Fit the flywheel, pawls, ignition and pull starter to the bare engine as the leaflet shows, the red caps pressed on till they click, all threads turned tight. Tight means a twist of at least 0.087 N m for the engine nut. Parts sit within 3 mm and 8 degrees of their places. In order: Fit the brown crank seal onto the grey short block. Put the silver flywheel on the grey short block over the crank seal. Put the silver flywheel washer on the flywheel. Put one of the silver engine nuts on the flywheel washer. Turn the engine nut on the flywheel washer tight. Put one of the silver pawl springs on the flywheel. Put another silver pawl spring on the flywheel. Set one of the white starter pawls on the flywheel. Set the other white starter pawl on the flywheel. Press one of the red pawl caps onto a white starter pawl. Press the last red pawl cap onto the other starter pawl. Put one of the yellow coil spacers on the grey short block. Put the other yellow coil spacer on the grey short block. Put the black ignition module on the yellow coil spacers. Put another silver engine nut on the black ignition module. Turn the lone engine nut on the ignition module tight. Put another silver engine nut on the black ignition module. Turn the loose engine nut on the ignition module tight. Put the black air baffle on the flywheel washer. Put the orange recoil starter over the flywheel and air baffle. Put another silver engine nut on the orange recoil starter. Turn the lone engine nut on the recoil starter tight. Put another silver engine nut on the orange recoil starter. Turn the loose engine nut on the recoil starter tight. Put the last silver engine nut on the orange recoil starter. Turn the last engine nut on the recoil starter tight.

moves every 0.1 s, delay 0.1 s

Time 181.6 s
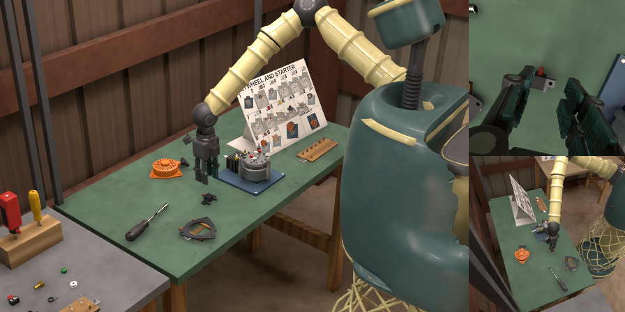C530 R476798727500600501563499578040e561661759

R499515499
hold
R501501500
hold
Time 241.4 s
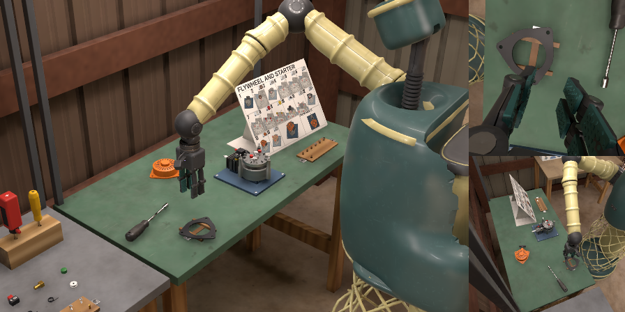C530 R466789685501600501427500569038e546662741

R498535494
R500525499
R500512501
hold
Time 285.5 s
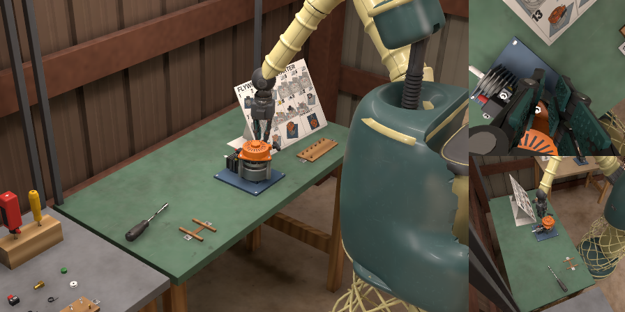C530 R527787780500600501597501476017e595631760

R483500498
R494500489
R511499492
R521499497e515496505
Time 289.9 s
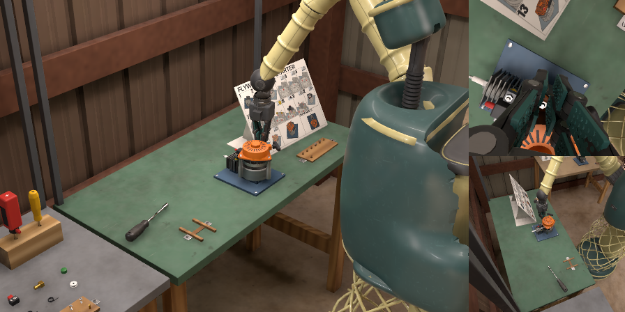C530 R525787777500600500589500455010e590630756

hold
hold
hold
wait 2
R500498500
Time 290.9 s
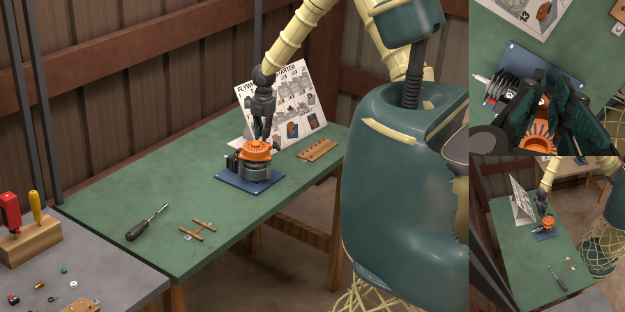C530 R527782779500600500591500460015e593628755

R540497537499475500503
R544505540499469500500
R544509539500466500500e557520535
R543511537500464500500e557525534
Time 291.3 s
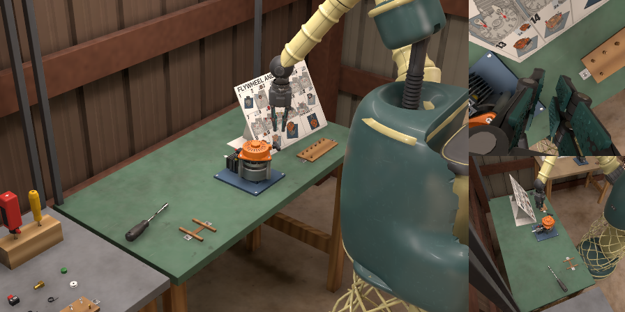C530 R545782796500600499600500499018e616631768

R542514537500464500500e554528531
R542519538501464500500e551531527
R542524538501466500500e547534524
R540527535500469499500e542535521
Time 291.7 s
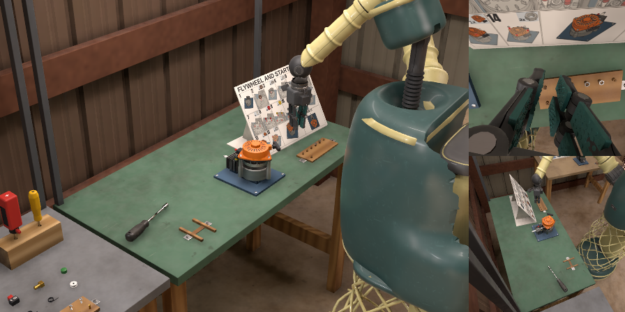C530 R564789813500600499586501551018e641643782

R531531527501475499500e528533518
R521533519501482500500e513528515
R510528510501490500500e501519510
R503520502501496500500
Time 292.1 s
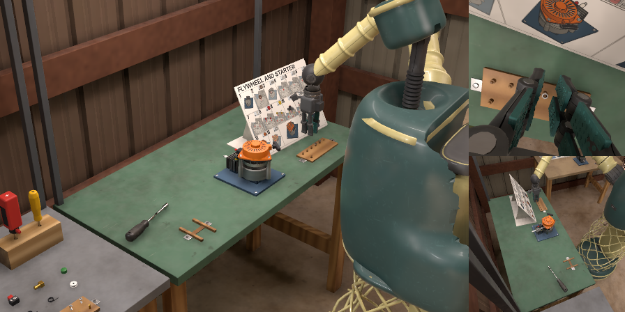C530 R576802824500600499564501577018e655658791

R500510499
hold
hold
hold
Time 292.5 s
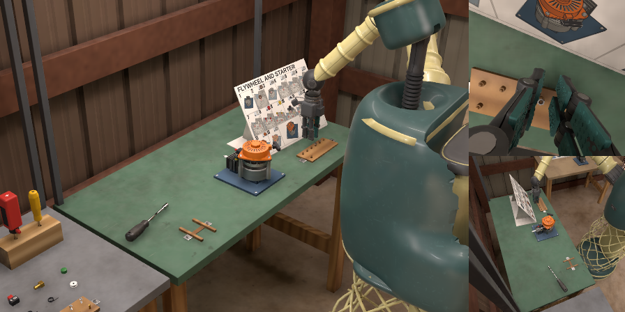C530 R577806824500600500563500578018e653661793

hold
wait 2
R499499498
hold
hold
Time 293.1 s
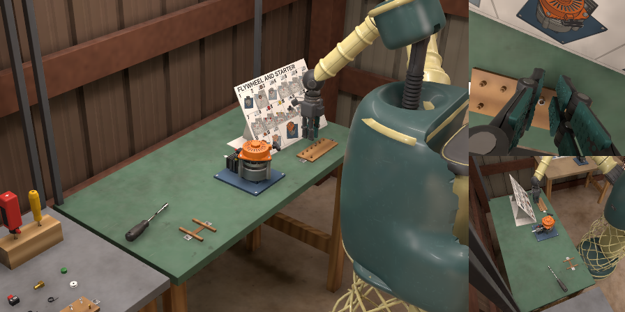C530 R576806824500600500563500578018e653661793

hold
R502502499
R503504498
R503505497
R503506497500501499500
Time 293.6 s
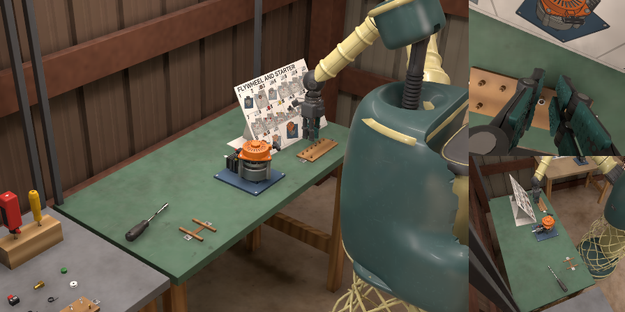C530 R577807824500600500563500578018e653661793

R502508498
R500510499500500500500
R500507500
R500503500
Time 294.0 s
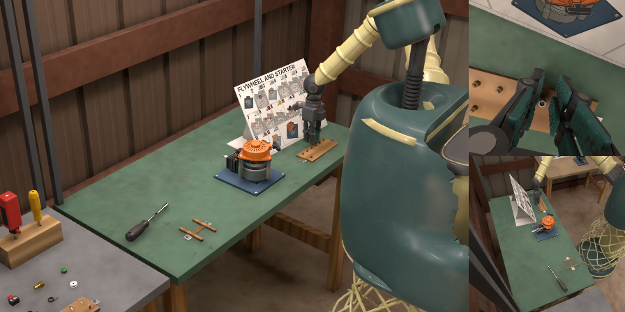C530 R578811823501600500563500577018e651663793

hold
hold
R500499499500500500482
R500500499
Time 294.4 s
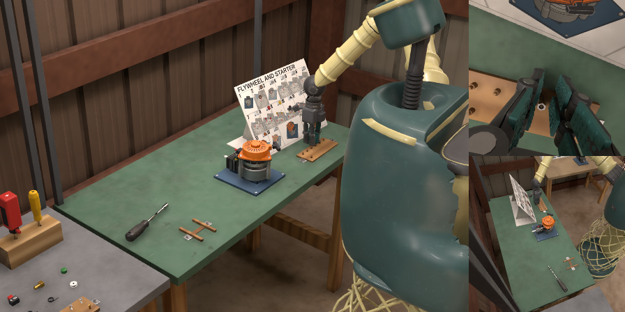C530 R578812823501600500563500578018e650663794

hold
hold
hold
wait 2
R500498500
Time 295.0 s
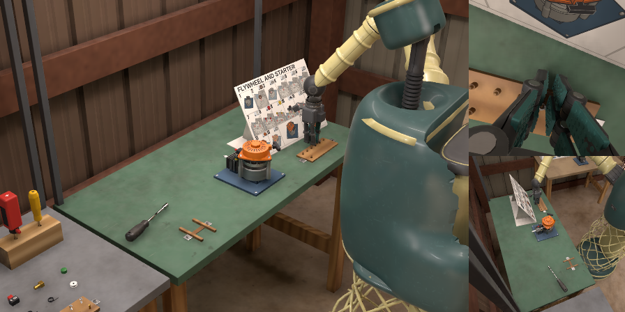C530 R578812823501600500563500578009e650663794

R500497500
R500494499
R500492499
R500489499
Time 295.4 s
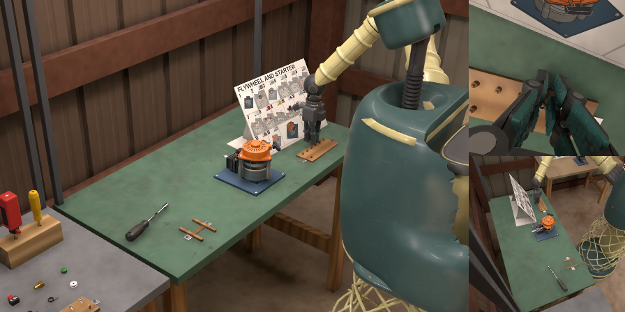C530 R578810823500600500563500578009e651662793

R500489499e508497498
R499493499e506500500
Re502500500
R500500500
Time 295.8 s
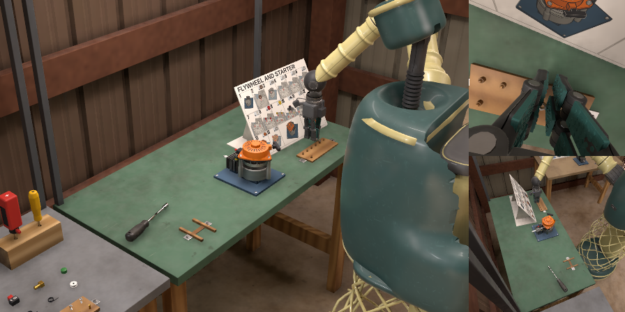C530 R578807823501600500563500578009e653661792

hold
hold
hold
R497489497500498500500
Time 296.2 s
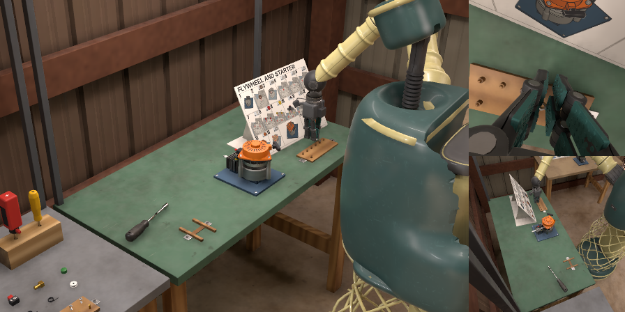C530 R578807823501600500563500578009e654661792

R494476494500495500500
R486465486500490500500
R477460477500486500500e502482490
R468462469500482499500e495482491
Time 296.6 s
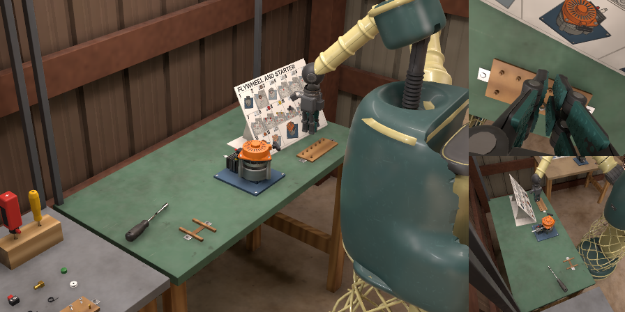C530 R574796819500600500554500584009e655656790

R463467465499480499500e487484492
R460471461499477500500e482486493
R459474460499475501500e480489494
R459478459500475500500e477492496
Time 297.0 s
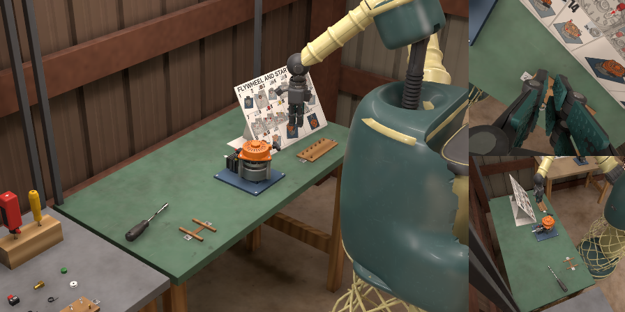C530 R558782803501600500524499597009e650648786

R458481458500474500500
R457485457499473500500
R456486457499473501500e468497496
R456488457499474501500e466500496
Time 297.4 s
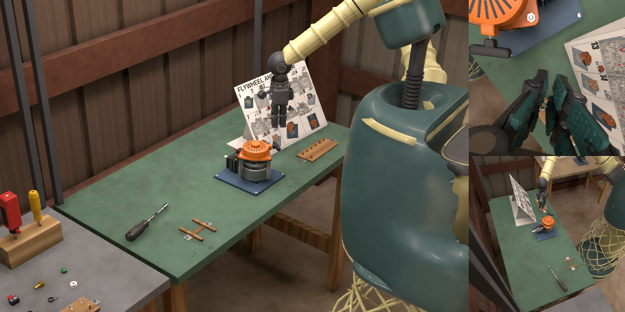C530 R539774784501600501484499599009e637644783

R457491458499474501500e463501495
R456494457499475500500e459502494
R455497456499477500500e456503493
R456503457500479501500e454505491
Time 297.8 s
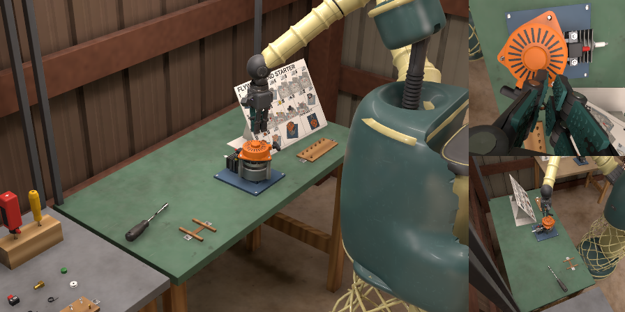C530 R520770765501600501448500585009e620644780

R458508458500481501500e454508490
R466518466499485501500
R475526476499489501500
R487526488499494501500
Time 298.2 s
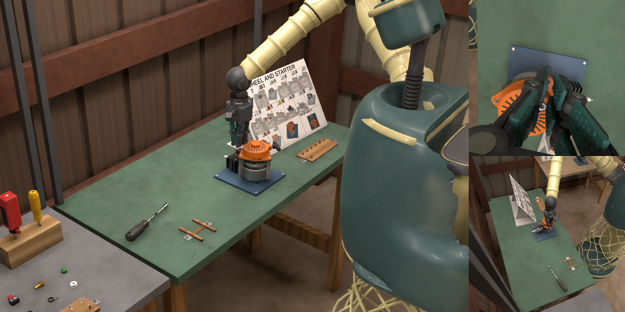C530 R504775749501600501428500569009e600647776

R496521496
R500511500
R501503501
hold
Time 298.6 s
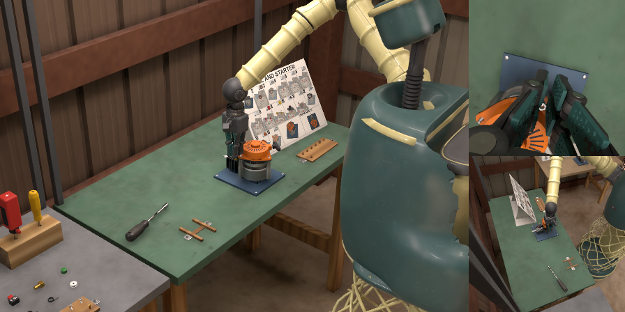C530 R502783747500600500425500566009e592651775

hold
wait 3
R501501500
hold
R500500500
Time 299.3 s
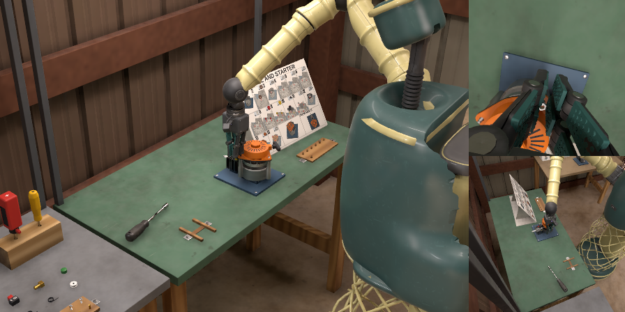C530 R502783747500600500425500567009e593651775

hold
hold
R501500501
R502501503
R502503503
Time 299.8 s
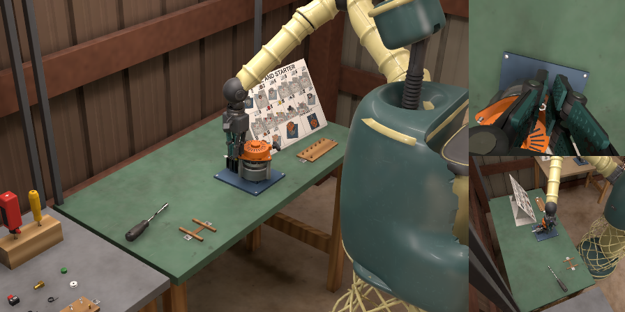C530 R502783747500600500425500567009e593651775

R501504502
R500503500
R500502499e499503501
R500502499e499503501
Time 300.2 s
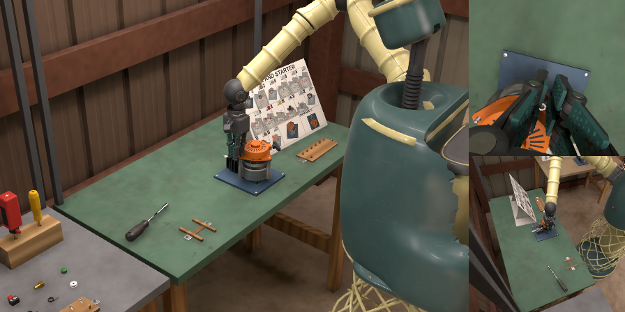C530 R503784748500600500425500567009e593652776

R500503500e499502501
R500504500e498502500
R500504500e498502500
Re498501500
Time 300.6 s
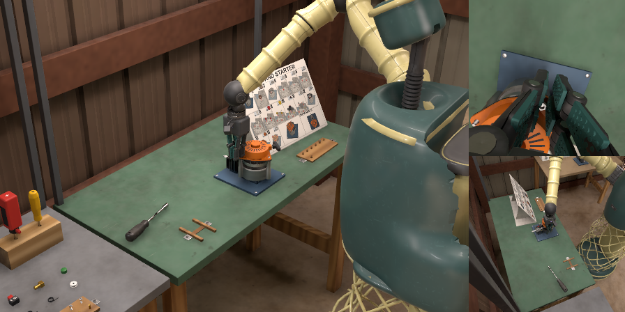C530 R503786748501600500425500567009e592653776

R500502500
hold
R500500500
hold
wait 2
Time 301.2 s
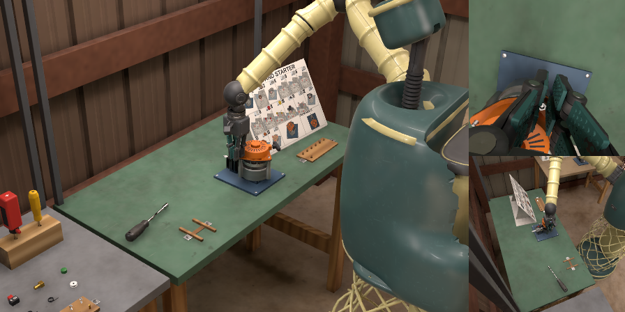C530 R503786748500600500425500567009e592653776

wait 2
R499500500500501500500
R498500500501508500500
R498501501501515500500
R497501502500519500500
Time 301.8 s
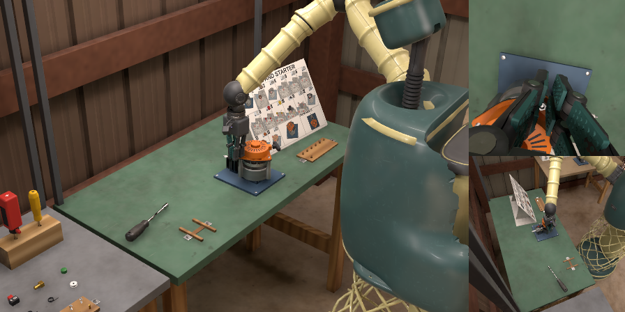C530 R502786748501600501431500573009e591652775

R498500502500518500500
R499499501500511500500
R499497500
R500497499
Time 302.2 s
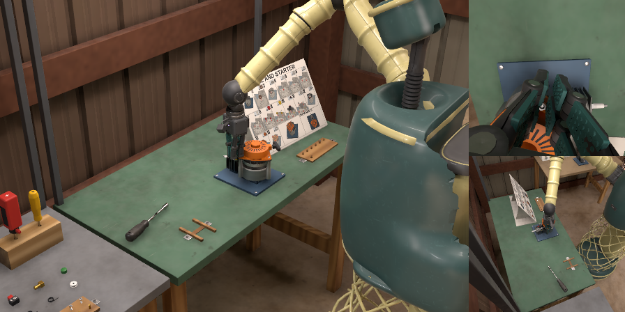C530 R502786749501600500448500585009e590650773

Re502500501
hold
hold
R500499499
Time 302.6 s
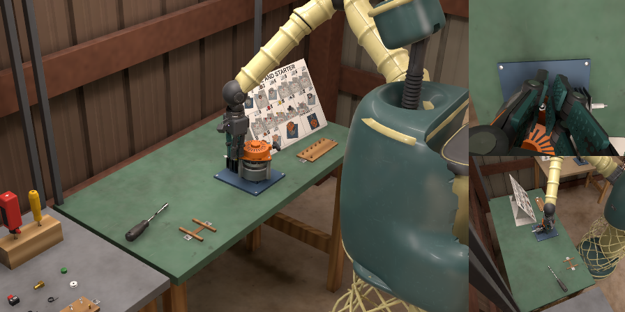C530 R502786749501600500448500585009e590650773

hold
hold
hold
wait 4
R500500499500500500510
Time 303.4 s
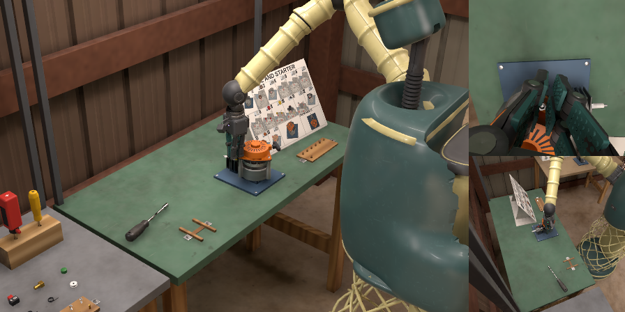C530 R502786749501600500448500585009e590650773

R500499499500500500505
R500498499
hold
R500499500
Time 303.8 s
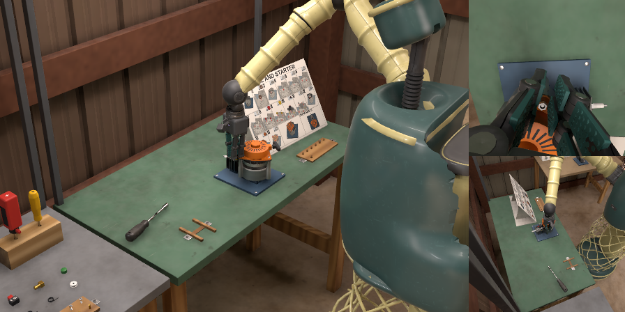C530 R502786749501600500448500585015e590650773

hold
hold
R494500504500503500500
R485502511500508501500
R487503504500508501500
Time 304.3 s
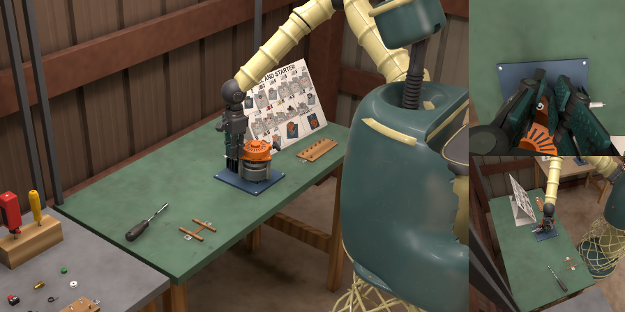C530 R500786750501600499453501588019e588651772

R497502492
R510502487501500500500
R515498497e508495501
R505498508e508503507
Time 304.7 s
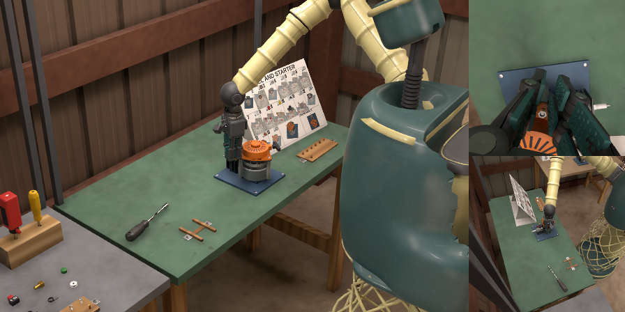C530 R500786748500600500455500590015e587649770

R491500516
R488500506
R497500491
R509500487
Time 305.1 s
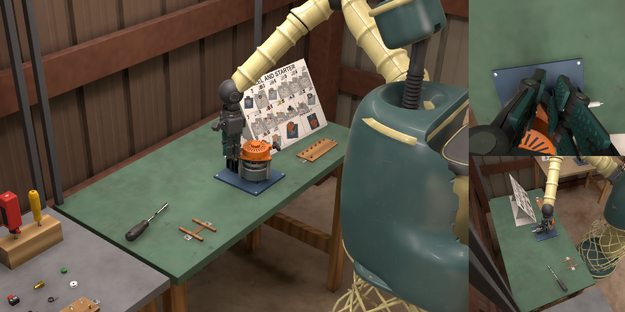C530 R498786750500600500456500590015e587651772

R515499498
R505499509
R491500515e498510506
R487499505
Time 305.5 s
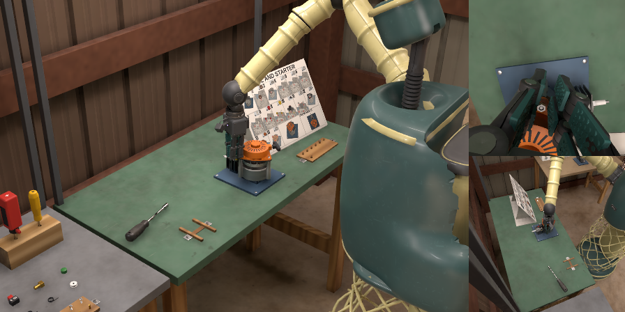C530 R501786750500600500455500589016e589649771

R495499491
R508501487
R515499497
R505499509
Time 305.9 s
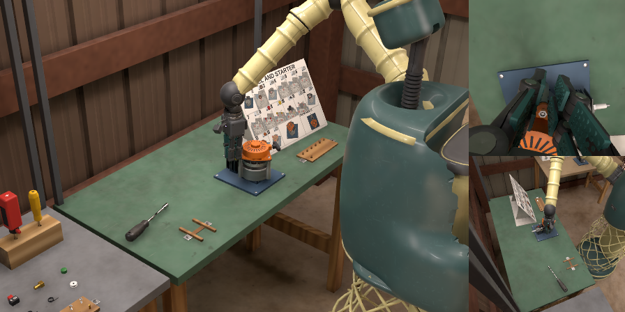C530 R500786747500600500455500590015e587649771

R491500515
R487499506
R495499491e496499496
R508501488
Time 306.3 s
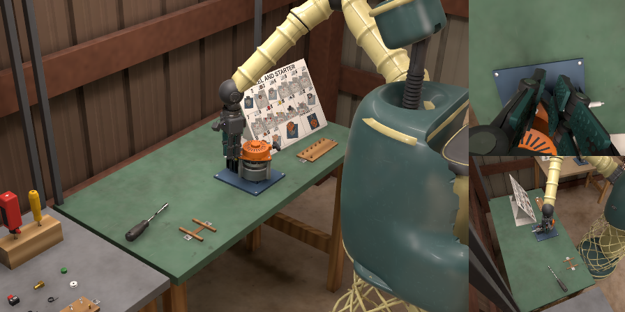C530 R498786750500600500456500590015e587650771

R515500497
R505498509
R490500515
R486499505
